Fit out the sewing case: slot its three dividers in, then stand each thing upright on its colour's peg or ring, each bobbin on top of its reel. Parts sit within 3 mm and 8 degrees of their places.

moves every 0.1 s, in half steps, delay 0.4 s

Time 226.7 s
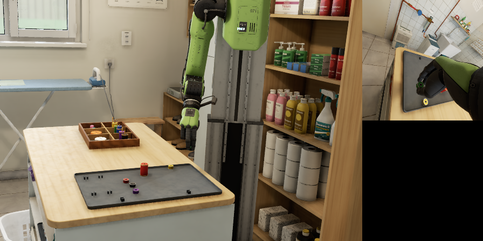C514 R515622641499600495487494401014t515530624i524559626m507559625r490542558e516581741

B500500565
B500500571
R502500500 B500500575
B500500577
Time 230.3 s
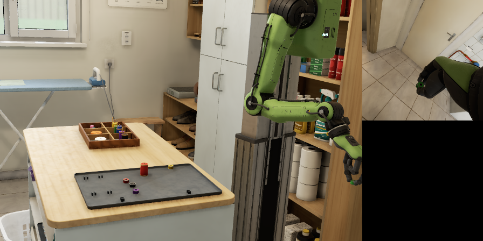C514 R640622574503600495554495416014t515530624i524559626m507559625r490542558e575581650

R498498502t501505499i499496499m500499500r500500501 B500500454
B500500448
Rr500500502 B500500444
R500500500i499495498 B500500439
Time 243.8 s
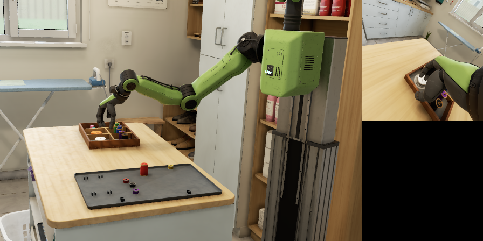C514 R428620690496599489421504562041t515518624i524575625m506575625r490540566e510592718

R566510380495448505500
R573512385495450505500
R580514391497452503500
R587516395497452503500
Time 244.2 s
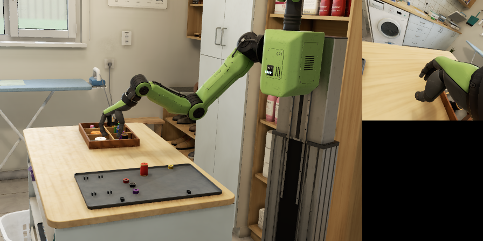C514 R439621663498599487403501523041t515518624i524575625m506575625r490540566e518600708

R589520405495456503500
R586524419496462501500
R569518442498472500500
R547514464498482500500
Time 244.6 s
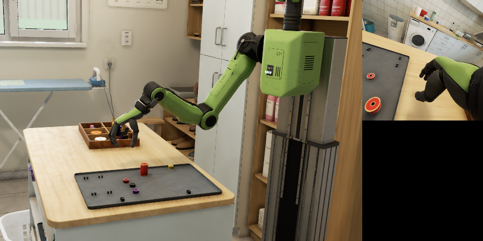C514 R455624640500599484401498486041t515518624i524575625m506575625r490540566e528607697

R525508481498490500500
hold
hold
hold
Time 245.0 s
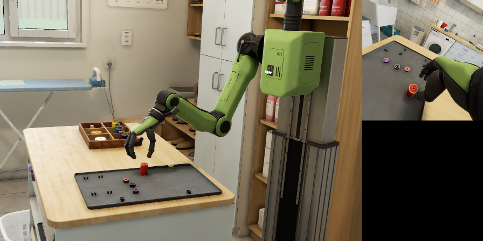C514 R472628625503598483408496462041t515518624i524575625m506575625r490540566e541612688

hold
R498516498
R498530498
R498534500
R500528500
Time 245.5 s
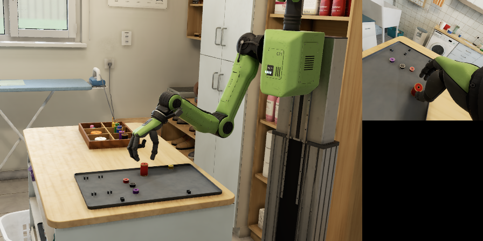C514 R474629623504598482409496459041t515518624i524575625m506575625r490540566e544613687

R500518500
hold
hold
hold
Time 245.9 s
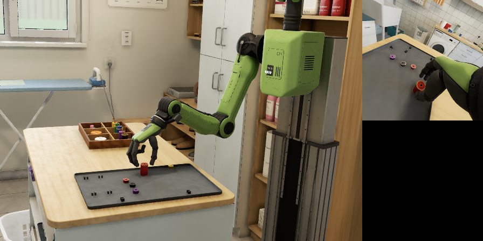C514 R473634623504598482409496459041t515518624i524575625m506575625r490540566e545613688

Rt500504500i500495500m500495500
hold
Rt500504500i500495500m500495500
Rt500503500i500495500m500495500
Rt500503500i500495500m500495500
Ri500495500m500495500
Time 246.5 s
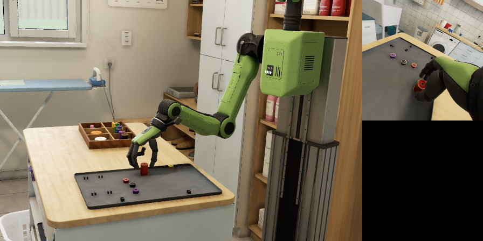C514 R473636623504598482409496459040t515519624i524574625m506574625r490540566e546614688

Rt500503500i500495500m500495500
Rt500503500i500495500m500495500
Rt500503500i500495500m500495500
Rt500499500i500494500m500501500
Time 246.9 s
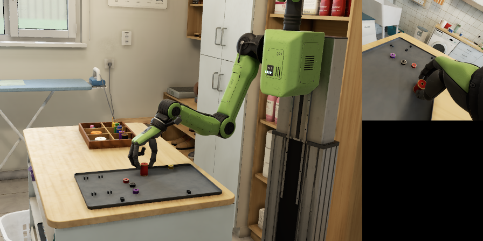C514 R473636623504598482409496459028t515524624i524567625m506567625r490540566e546614688

Rt500502500i500499500m500499500
Rt500507499i499498499m500497499r500500499
Rt501511498m500495498r500500497
Rt501508499m500497499
